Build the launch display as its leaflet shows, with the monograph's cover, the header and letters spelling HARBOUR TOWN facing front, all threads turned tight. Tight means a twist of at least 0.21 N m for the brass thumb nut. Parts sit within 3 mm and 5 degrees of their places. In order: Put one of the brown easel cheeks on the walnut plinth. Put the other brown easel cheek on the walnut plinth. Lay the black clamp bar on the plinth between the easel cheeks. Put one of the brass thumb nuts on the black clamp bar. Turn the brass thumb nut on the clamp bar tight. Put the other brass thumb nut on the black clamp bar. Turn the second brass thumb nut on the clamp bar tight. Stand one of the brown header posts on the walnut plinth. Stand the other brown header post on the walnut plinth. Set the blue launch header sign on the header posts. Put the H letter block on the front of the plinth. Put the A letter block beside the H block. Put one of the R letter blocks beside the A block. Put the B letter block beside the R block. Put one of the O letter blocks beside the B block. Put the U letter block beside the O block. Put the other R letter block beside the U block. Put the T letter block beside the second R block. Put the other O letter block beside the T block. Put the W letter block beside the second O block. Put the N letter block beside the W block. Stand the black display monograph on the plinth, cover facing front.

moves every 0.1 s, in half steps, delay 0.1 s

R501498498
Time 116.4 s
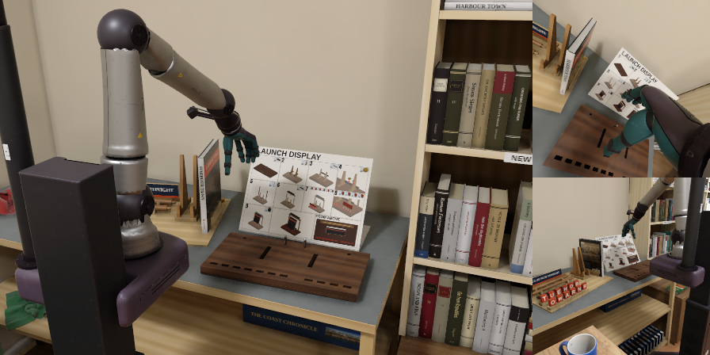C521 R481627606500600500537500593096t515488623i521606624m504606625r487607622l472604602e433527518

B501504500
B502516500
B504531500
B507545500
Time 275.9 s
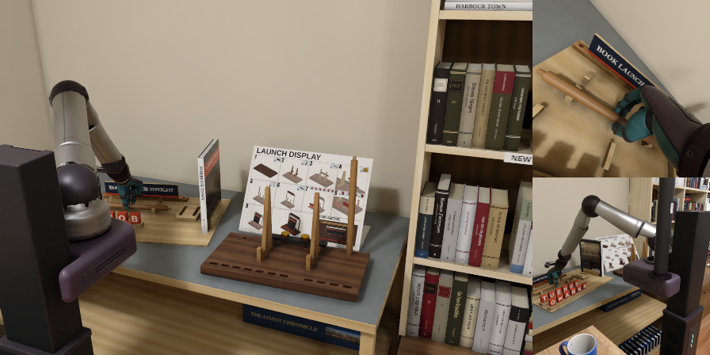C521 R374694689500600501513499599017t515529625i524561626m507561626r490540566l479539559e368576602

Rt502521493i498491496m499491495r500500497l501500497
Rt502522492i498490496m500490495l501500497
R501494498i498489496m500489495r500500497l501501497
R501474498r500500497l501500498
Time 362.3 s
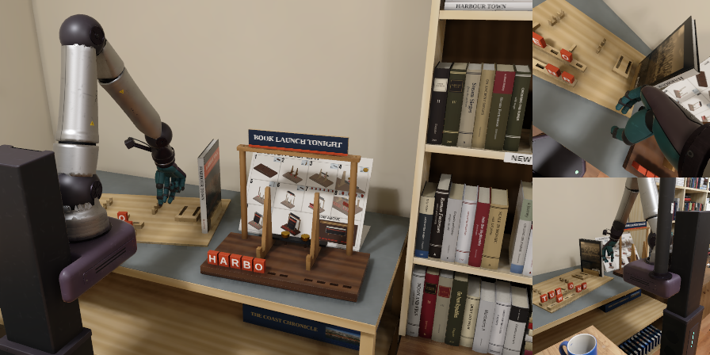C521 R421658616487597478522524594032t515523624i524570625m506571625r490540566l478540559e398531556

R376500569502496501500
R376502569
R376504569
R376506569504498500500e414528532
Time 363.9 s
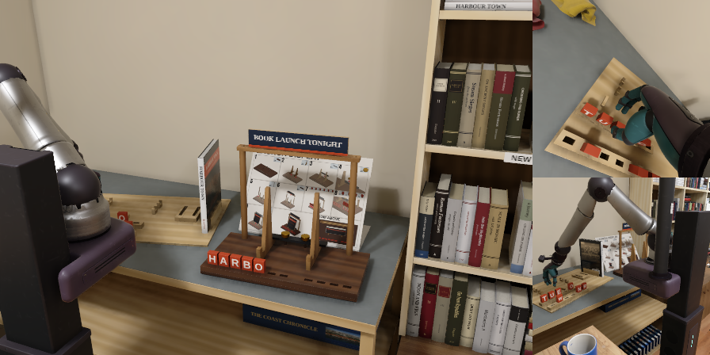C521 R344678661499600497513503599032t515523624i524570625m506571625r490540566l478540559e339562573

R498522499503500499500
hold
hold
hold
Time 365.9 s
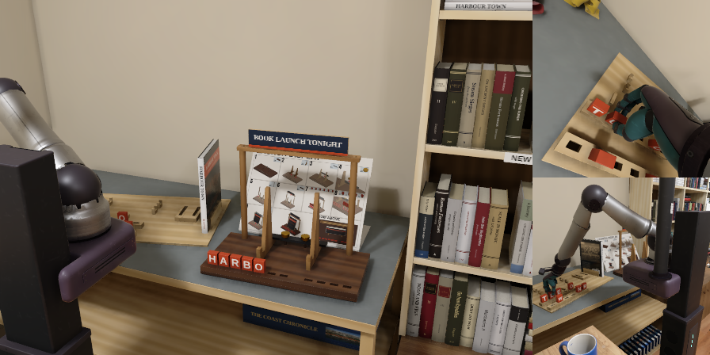C521 R343689662501600500513500599014t515531624i524560626m506560626r490540566l478540559e336570578

R502496496t501511496i499495498m499496497r500500498l501500498
R502476496t502519494i498492497m499493496r500500497
R502450496t502520493i498491497m499492496l501500497
R506416496i498490496m500491496r500500497
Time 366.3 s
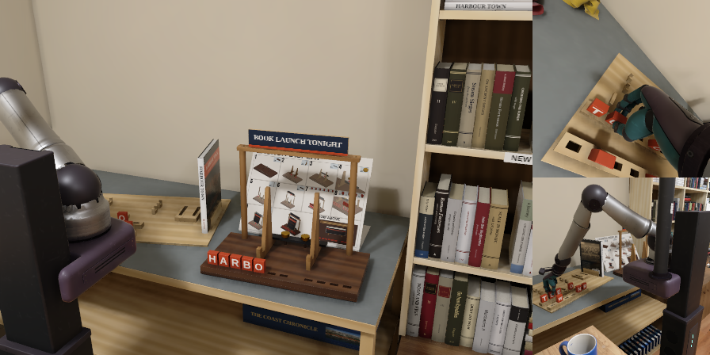C521 R343689662500600501513499599011t515533624i524559625m506559625r490540564l479540558e337569577

R514392494r500500497l500500498
R531378491l500500498
R550376484r500500497l500500498
R573388477500502500500
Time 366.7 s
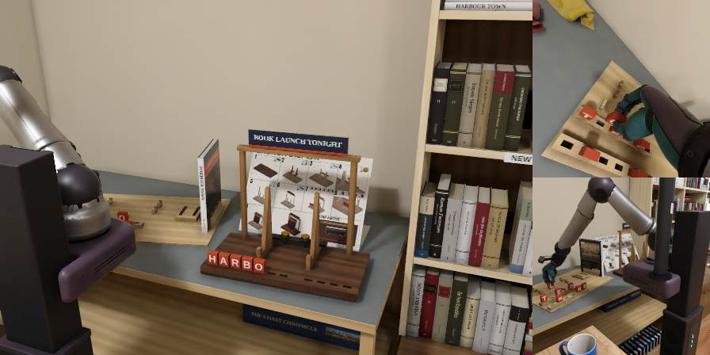C521 R345673662500600501513499599011t515533624i523559625m507559625r490540561l479540555e339559570

R591402473r500501497l500501498
R609422468498502499500
R620438467498502499500
R628456464498504499500r500501498l500501498
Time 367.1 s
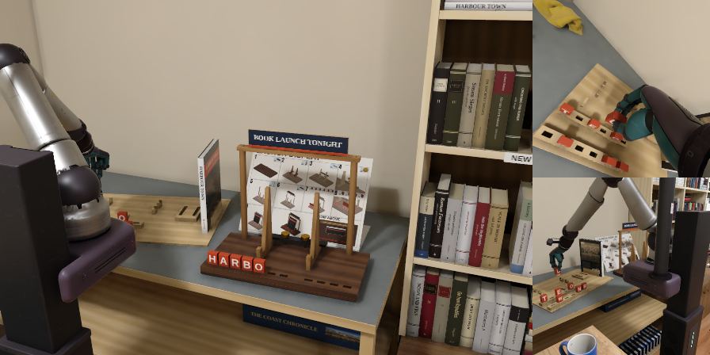C521 R359655658500600501514499599011t515533624i523559625m507559625r490541558l478541553e351546563

R632470461
R633480459
R635486458500502500500r499502499
R634490456500502500500
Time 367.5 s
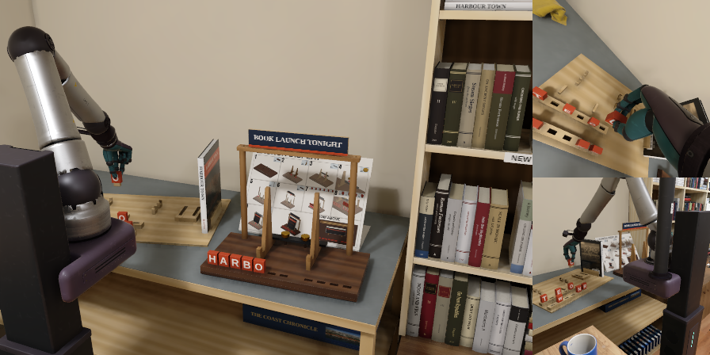C521 R380650652500600500516500599011t515533624i523559625m507559625r490541556l478542551e369537561

R634490456500504500500
R629490453500504500500
R625490451500504500500
R620492449500504500500e592488465
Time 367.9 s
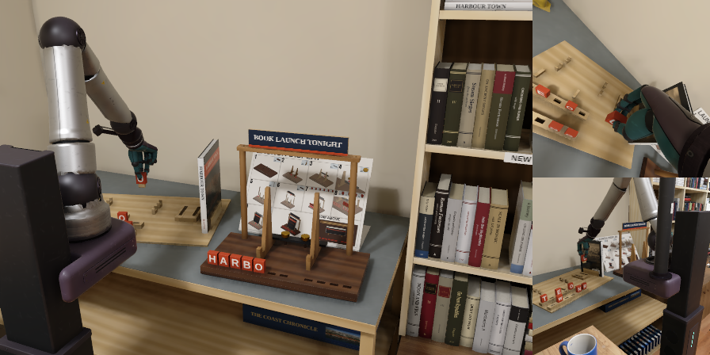C521 R403648645500600500517500598011t515533624i523559625m507559625r490543556l478542551e388532558

R619492446500504500500e586492459
R619492442500506500500e580494454
R620492435500506500500e573496449
R619492428502508501500e564498444
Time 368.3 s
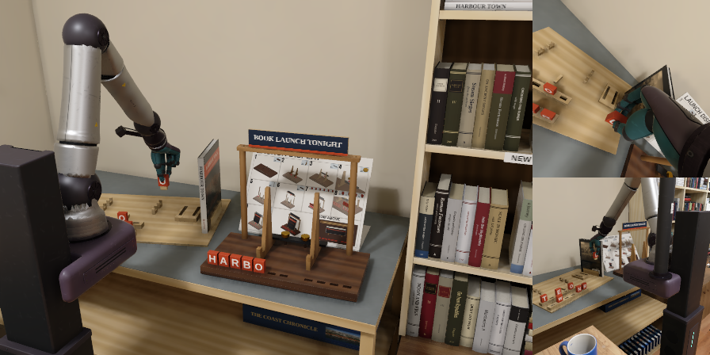C521 R422647637500600500519500598011t515533624i523559625m507559625r490543556l478542551e404530552

R618492421500508500500e555498442
R616492416500508500500e546498442
R613490412500508500500e535498446
R610490409e527500449
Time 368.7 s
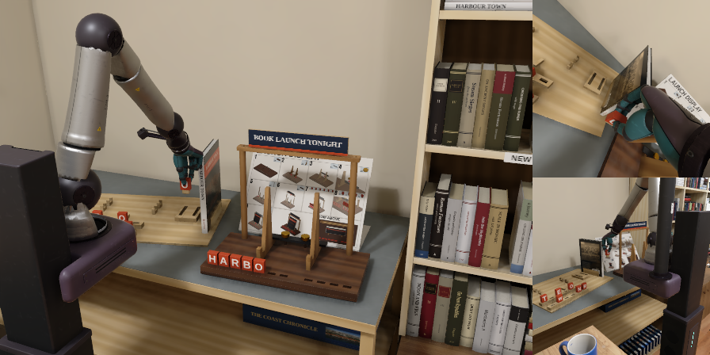C521 R442646625500600500524500597011t515533624i523559625m507559625r490543556l478542551e413530542

R609490408500506500500
R609490408500506500500
R607488407
R607488407500504500500
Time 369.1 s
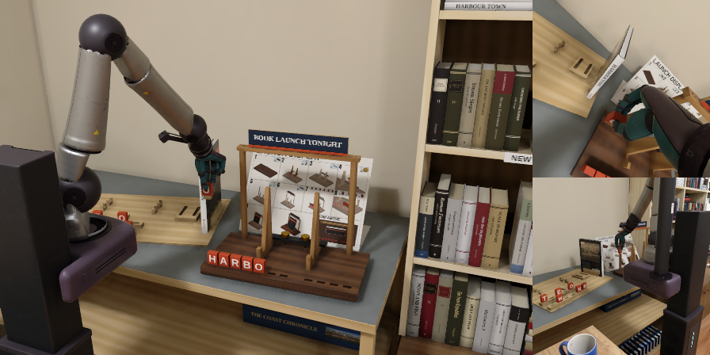C521 R461644610500600500527500596011t515533624i523559625m507559625r490543556l478542551e418530534

R605488406500504500500
R605490406500504500500
R603494405498504499500
R603508405
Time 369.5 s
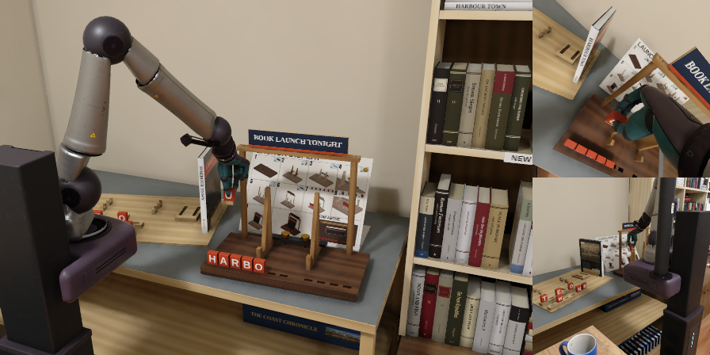C521 R479642595500600501529499596011t515533624i523559625m507559625r490543556l478542551e422531530

R600524408500504500500
R592550415
R580574425
R564598440
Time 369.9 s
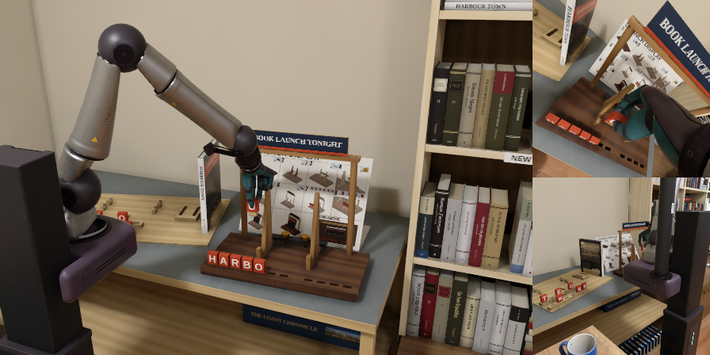C521 R496646579500600500531500595011t515533624i523559625m507559625r490543556l478542551e432535525

R548616454498502499500t501518494
R533624469
R518624480
R508610488
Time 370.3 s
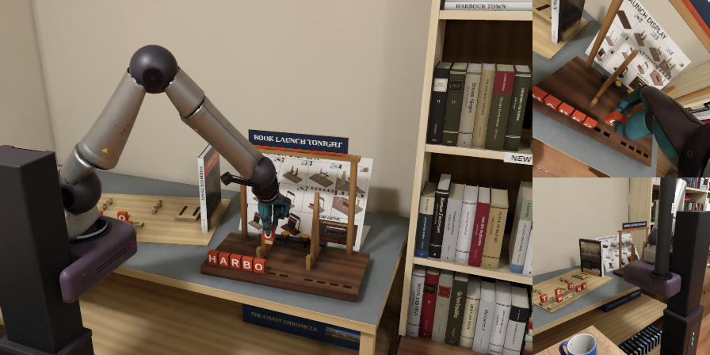C521 R506664571499600500532500595011t515533624i523559625m507559625r490543556l478542551e448546520

R503594493
R499566497
R498538499
hold
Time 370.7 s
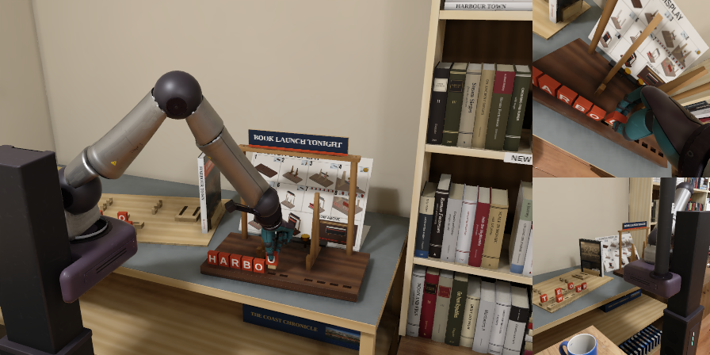C521 R507681569499600500532501595011t514533624i523559625m507559625r490543556l478542551e459557514

hold
hold
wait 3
R496498500
hold
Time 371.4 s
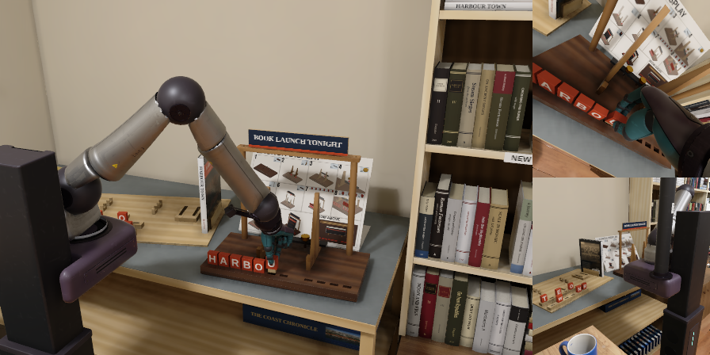C521 R507683569500600500532500595011t514533624i523559625m507559625r490543556l478542551e460559514

hold
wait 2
R497502501502502501500
R497506501502504501500
R497510501
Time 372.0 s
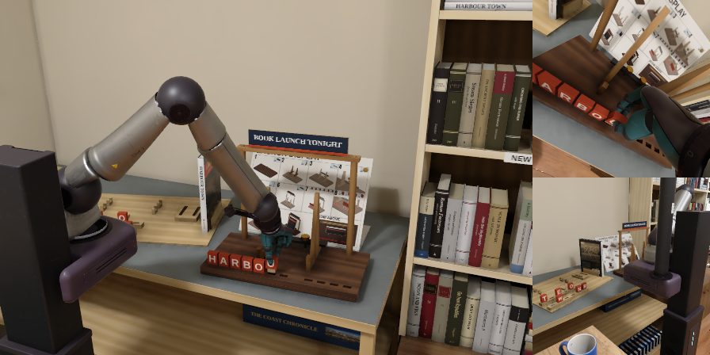C521 R507683570500600500533500594011t514533624i523559625m507559625r490543556l478542551e460559513

R497512501
R497514501
R497514501
R497514501e508512497
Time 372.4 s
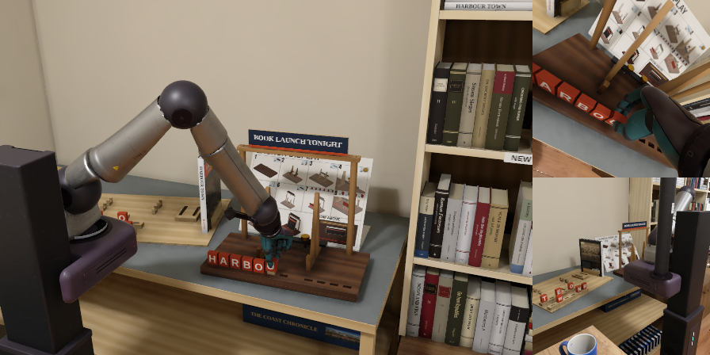C521 R507686570499600500534500594011t514533624i523559625m507559625r490543556l478542551e461561512

R498512499e507510499
R498510499e507510499
R498506499e505506498
Re504504497
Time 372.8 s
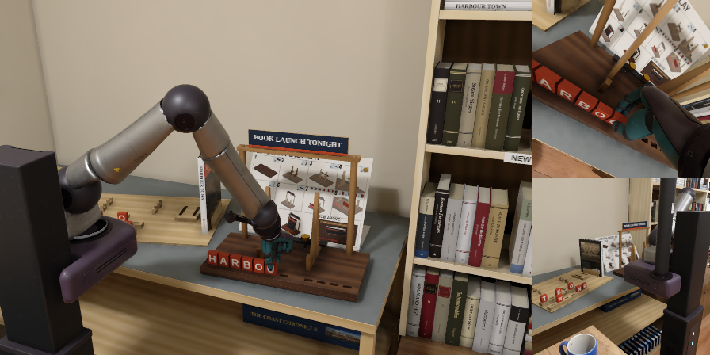C521 R507688570499600500534500594011t514533624i523559625m507559625r490543556l478542551e463563512

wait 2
Rt502517494i499492497m499492497
Rt501508498i500496499m499496499
R498498499t500499500i500501500m500501500
R498494499t500497500i500503500m500502500
R497476501t500496500i500504500m501504500
R495456502t500491500i500510500m500510500r500499502l500499501
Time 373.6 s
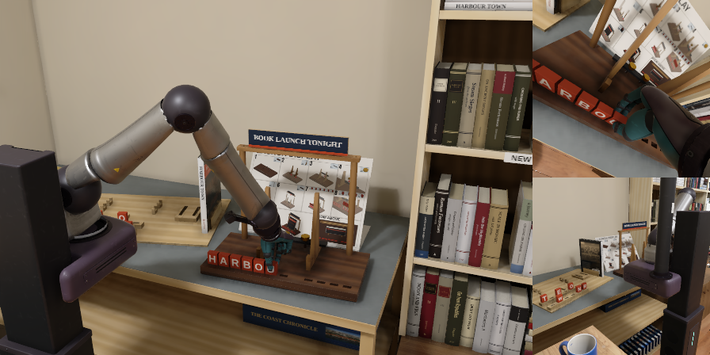C521 R507688570499600500534500594014t514531624i524560625m506561625r490543556l478542551e463563512

R481440511t500493500r500498506l500499503
R465436523500498500500r500499505l501497504
R437440543r500499503l501499505e451442532
R414448559497496501500t501500500r501498504e450444536
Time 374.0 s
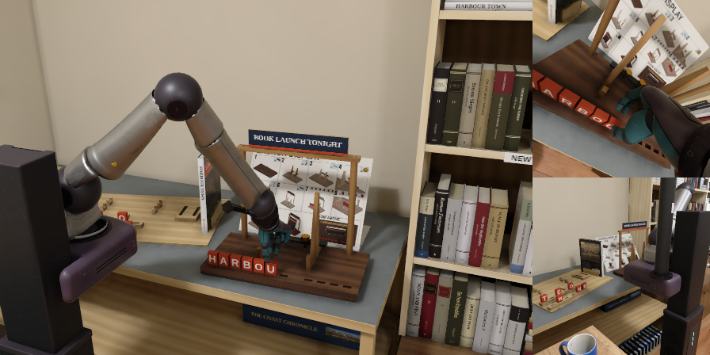C521 R505680571499600500534500594031t514524624i524570625m506570625r490541560l478540554e458556514

R397460571497494501500l500500503e454452536
R388468575496492503500r500499503l501499502e461460530
R386474576497492501500l500500502e466468528
R386478576497492501500r500501501e472474526
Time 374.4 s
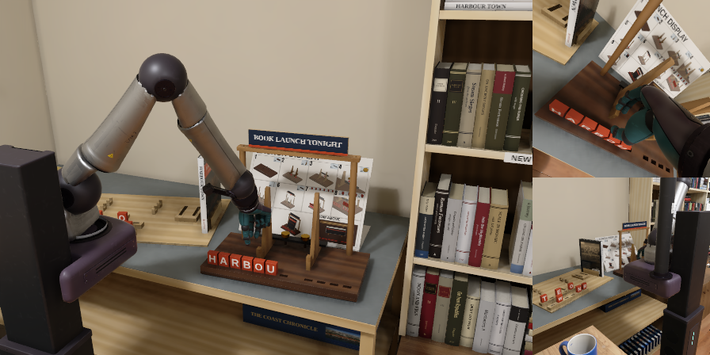C521 R489672582499600499531501595032t515523624i524570625m506571625r490539564l479539558e450548519

R384480575497492501500r500501501l500500501
R384482575499492502500
R384482575499492502500r500500501
R383484573499492502500
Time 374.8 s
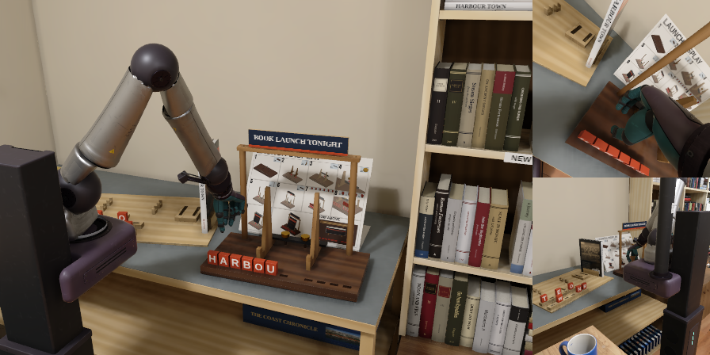C521 R470669595499600497527503596032t515524624i524570625m506571625r490540566l478539559e446544524

R383486573499492502500
R381490572500492500500
R380492569500492500500e527522531
R379496568502494501500e536532540
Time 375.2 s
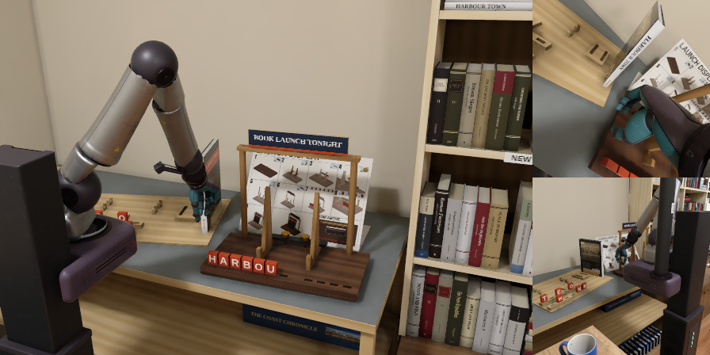C521 R450666608498600497522504597032t515524624i524570625m506571625r490540566l479539560e445543529

R378500565502494501500e538538554
R377504563503494499500e537542571
R376508560503494499500e532546586
R375512557503494499500e522550602
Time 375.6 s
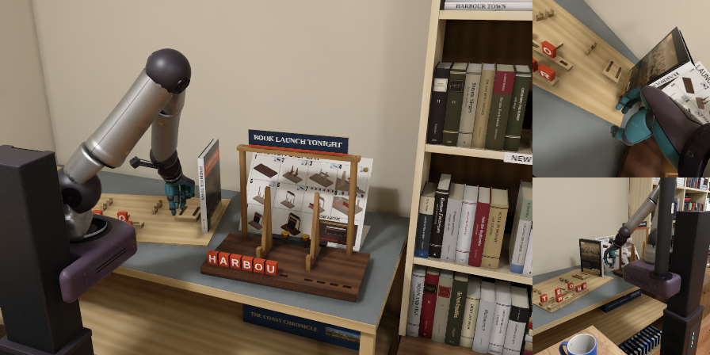C521 R430667619498600497519503598032t515524624i524570625m506571625r490540566l479539560e451549538

R373518557503496499500e513554615
R374522555504496497500e500556624
R375528553504496497500e489560630
R378532550505496498500e475564630
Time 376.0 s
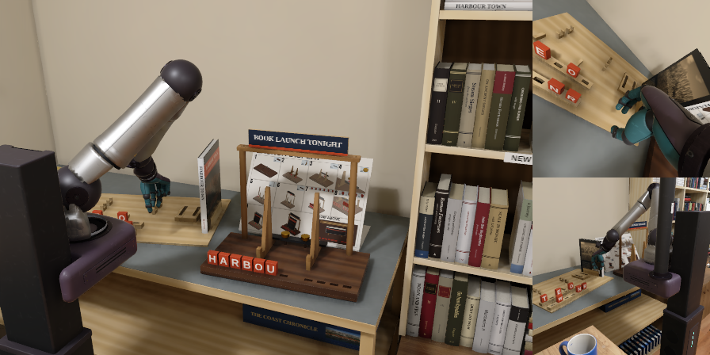C521 R409669629499600498516502599032t515524624i524570625m506571625r490540566l479539560e454557556

R391540543e471566621
R409548536503498499500e469568607
R439554522
R466552510
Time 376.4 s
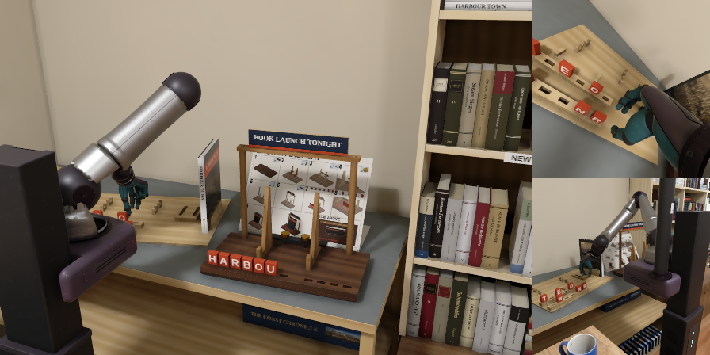C521 R390676637500600500514500599032t515524624i524570625m506571625r490540566l479539560e450568577

R488536503
hold
hold
hold
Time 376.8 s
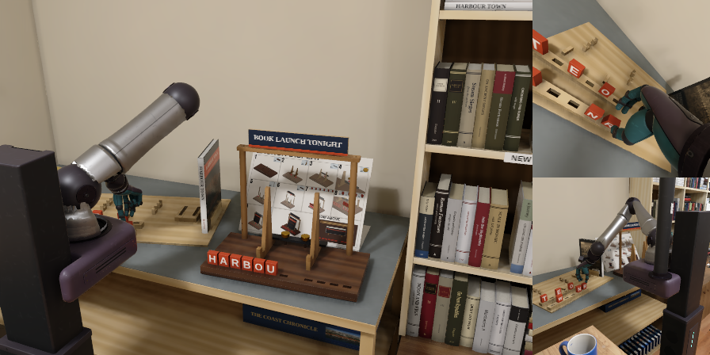C521 R386683639500600500514500599032t515524624i524570625m506571625r490540566l479539560e448575584

hold
hold
hold
R504500497
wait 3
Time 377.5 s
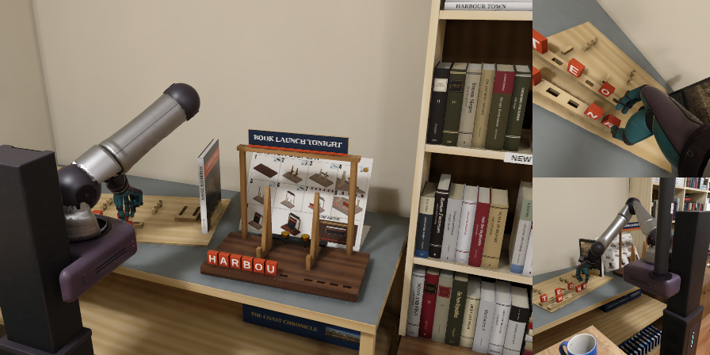C521 R386683639500600500514500599032t515524624i524570625m506571625r490540566l479539560e448575584

hold
R500512496t500504500i500495500m500495500
R500526496503498499500
R500532496t500504500i500495500m500495500
R499530497t500503500i500495500m500495500
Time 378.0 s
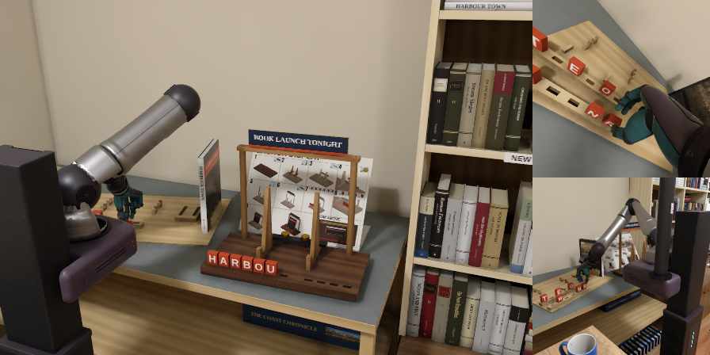C521 R386685639500600500513500599026t515526624i524567625m506567625r490540566l479539560e448577585

R499520497500500500500t500503500i500495500m500495500e504526511
Rt500503500i500495500m500495500
Rt500504500i500495500m500495500
Ri500495500m500495500
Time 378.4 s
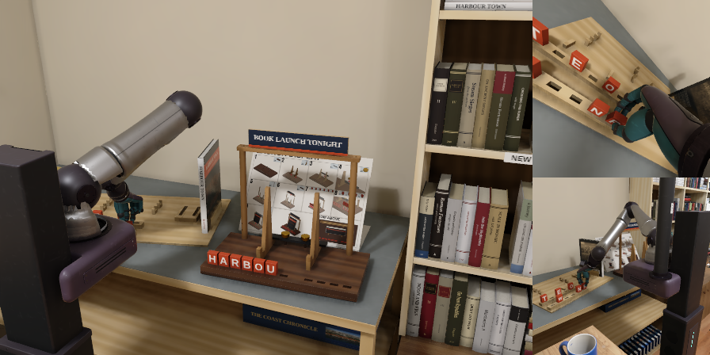C521 R386689639501600501513499599016t515530624i524561625m506561625r490540566l479539560e449581587

Rt500499500m500497500
R501494498t500507498i499497498m500497498r500500499
R502476496t501515495i498494497m499495496r500500497l501500497
R504454495t502522493i498492497m499493496
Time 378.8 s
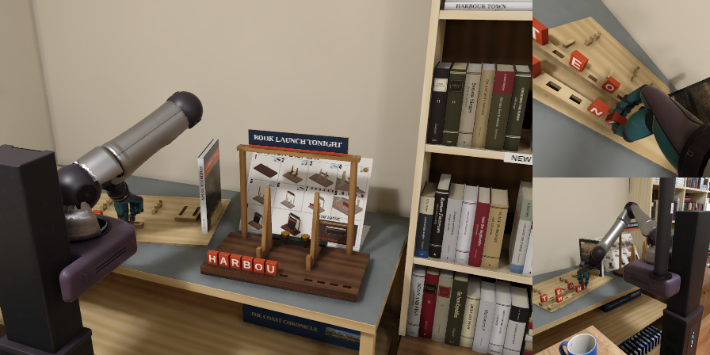C521 R386689639501600501513499599013t515529624i524558626m506558626r490540566l479539560e449581587

R519438487t502519493r500500497
R540434477500502500500t502518494i499491497m500492497r500500497l501500497e515434436
R570440460i498490496m500491496r500500497e531432408
R594448447500504500500r500500497e537434387
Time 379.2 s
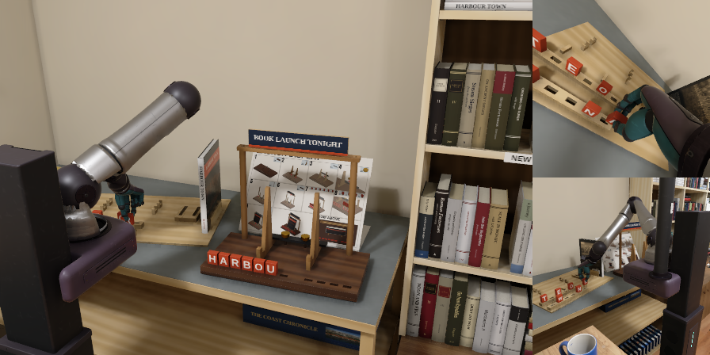C521 R389681637501600501513499599011t515533623i524559626m506559625r490540562l479539556e449572581

R612458438500506500500r500500497l500500498e535436371
R619464433500506500500e530440364
R623472433500506500500e520446361
R625478434500506500500r499501498l500501499e509450367
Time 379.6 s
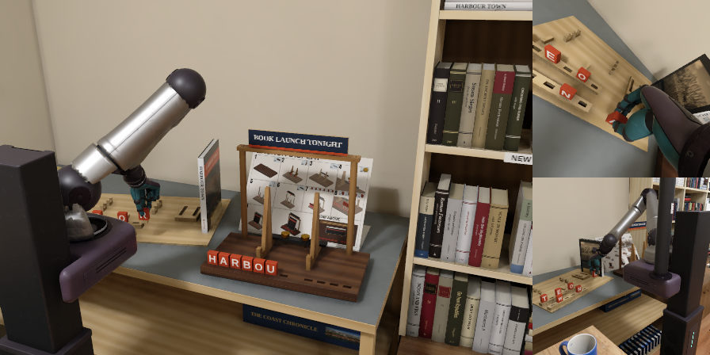C521 R406673628501600501516499599011t515533624i523559625m506559625r491539559l479539553e455562560

R628484437499508502500e498458375
R629488440499508502500e491464385
R628488442500508500500t501517494r500501499l500501499e483466397
R626486441500508500500e472466411
